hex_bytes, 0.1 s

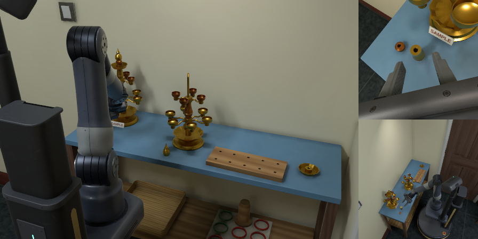R -303 678 1339, -31 75 59, 88 0 47, 47. Base. Camera 774, -1 46 89, 100 1 0

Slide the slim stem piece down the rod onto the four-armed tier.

7EA7FB844800800800924800800800
